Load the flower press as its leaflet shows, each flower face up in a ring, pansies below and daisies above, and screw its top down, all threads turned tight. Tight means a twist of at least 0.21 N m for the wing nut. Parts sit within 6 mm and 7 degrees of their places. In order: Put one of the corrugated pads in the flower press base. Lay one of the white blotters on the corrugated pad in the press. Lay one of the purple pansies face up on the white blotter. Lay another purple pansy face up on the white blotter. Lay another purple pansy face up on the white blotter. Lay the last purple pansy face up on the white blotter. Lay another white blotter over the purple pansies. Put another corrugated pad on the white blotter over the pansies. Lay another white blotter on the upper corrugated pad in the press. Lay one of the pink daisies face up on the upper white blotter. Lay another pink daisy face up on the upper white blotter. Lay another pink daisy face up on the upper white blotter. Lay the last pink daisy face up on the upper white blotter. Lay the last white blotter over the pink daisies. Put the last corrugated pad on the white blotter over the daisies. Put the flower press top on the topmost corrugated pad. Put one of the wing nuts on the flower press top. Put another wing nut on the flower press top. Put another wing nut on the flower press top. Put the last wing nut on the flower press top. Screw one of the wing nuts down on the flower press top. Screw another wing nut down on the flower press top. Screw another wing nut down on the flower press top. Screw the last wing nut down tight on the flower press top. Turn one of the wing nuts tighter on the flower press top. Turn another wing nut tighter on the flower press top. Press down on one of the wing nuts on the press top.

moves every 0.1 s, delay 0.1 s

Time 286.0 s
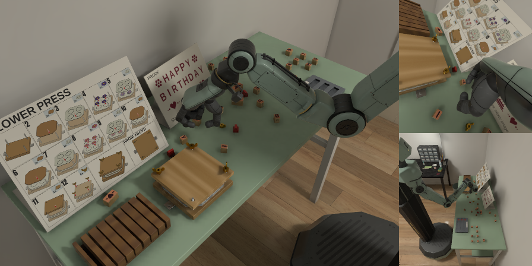C544 R502689450506600501400506500015t522532629i523581630m508552589r486548579e603672442

R519508526499482501500
R519508526499482501500
R519508525499482501500
R519506524499482501500
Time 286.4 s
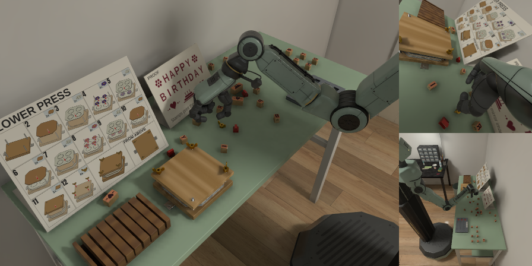C544 R509692460504600501403504476015t522532629i523581630m508552589r486548579e607673447

R518505522499482501500
R516504520498482502500
R514503517498482502500
R511501512499484502500
